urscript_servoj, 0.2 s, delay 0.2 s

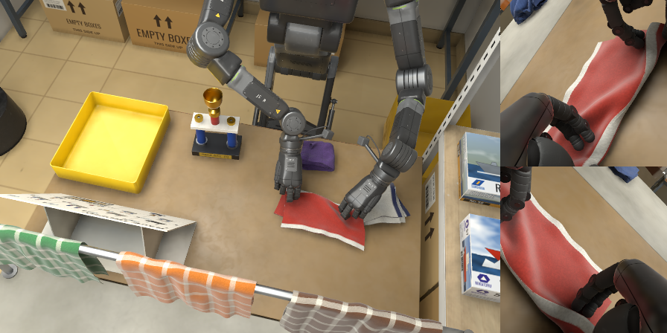R joints 76 4 -116 75 35 -54 93, 515 62 24, 4 1 -100, 98 17 4, 23, tips 15 26 125, 24 63 126, 6 65 126, -10 40 66, -21 39 59. L joints 25 25 -16 79 49 -64 -32, 534 239 21, 2 -2 -100, -79 61 -3, 23, tips 15 -28 124, 24 -67 125, 6 -66 125, -10 -40 66, -21 -39 59. Torso joints 391. Base. Camera 1177 70 1173, -53 -11 -84, -22 98 1
servoj([1.3266, 0.0614, -2.0252, 1.3105, 0.6178, -0.9350, 1.6276]) # right
rq_move(193) # right
set_thumb([0.015, 0.026, 0.125]) # right
set_index([0.024, 0.063, 0.126]) # right
set_middle([0.006, 0.065, 0.126]) # right
set_ring([-0.010, 0.040, 0.066]) # right
set_little([-0.021, 0.039, 0.059]) # right
servoj([0.4400, 0.4414, -0.2850, 1.3736, 0.8552, -1.1105, -0.5516]) # left
rq_move(194) # left
set_thumb([0.015, -0.028, 0.124]) # left
set_index([0.024, -0.067, 0.125]) # left
set_middle([0.006, -0.066, 0.125]) # left
set_ring([-0.010, -0.040, 0.066]) # left
set_little([-0.021, -0.039, 0.059]) # left
set_torso([0.391])
set_base([0.000, 0.000, 0.0000])

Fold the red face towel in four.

servoj([1.3248, 0.0607, -2.0257, 1.3087, 0.6168, -0.9340, 1.6278]) # right
rq_move(234) # right
set_thumb([0.015, 0.034, 0.125]) # right
set_index([0.024, 0.053, 0.126]) # right
set_middle([0.006, 0.057, 0.125]) # right
set_little([-0.021, 0.039, 0.060]) # right
servoj([0.4400, 0.4412, -0.2854, 1.3726, 0.8548, -1.1108, -0.5522]) # left
rq_move(230) # left
set_thumb([0.015, -0.035, 0.124]) # left
set_index([0.024, -0.059, 0.125]) # left
set_middle([0.006, -0.058, 0.125]) # left
set_ring([-0.010, -0.040, 0.065]) # left
